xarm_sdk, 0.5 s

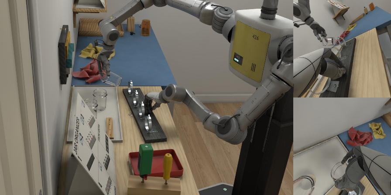R 574 -568 146, 1 41 -91, 8 -91 -41, 39, tips 12 12 134, 17 86 135, 7 48 67, -11 46 60. L 417 -306 33, 9 -25 -96, -31 91 -26, 0, tips 19 -55 132, 24 -62 136, 6 -48 132, -11 -55 131. Camera 1207 1177 968, -41 -79 -46, -90 43 6
right.set_servo_cartesian([573.7, -568.2, 146.4, -155.6, -2.3, 4.1])
right.set_gripper_position(319)
right.move_thumb(12.2, 12.0, 134.0)
right.move_index(17.2, 85.9, 135.4)
right.move_middle(6.6, 48.2, 67.3)
right.move_ring(-10.8, 46.2, 60.1)
left.set_servo_cartesian([417.1, -305.6, 32.7, -164.6, 0.2, -161.0])
left.set_gripper_position(0)
left.move_thumb(19.4, -54.7, 131.6)
left.move_index(24.1, -62.3, 136.4)
left.move_middle(5.6, -48.3, 131.7)
left.move_ring(-11.4, -55.1, 131.2)

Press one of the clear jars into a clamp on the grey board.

right.set_servo_cartesian([558.1, -557.9, 107.8, -155.7, 12.4, 1.0])
right.set_gripper_position(193)
right.move_thumb(14.2, 43.6, 127.9)
right.move_index(19.5, 56.7, 128.4)
right.move_middle(6.6, 48.3, 67.2)
right.move_ring(-10.8, 45.9, 60.2)
left.set_servo_cartesian([417.1, -305.4, 27.7, -165.0, 0.2, -160.9])
left.set_gripper_position(1)
left.move_thumb(21.2, -75.4, 120.3)
left.move_index(21.4, -42.3, 128.0)
left.move_middle(5.6, -46.7, 131.1)
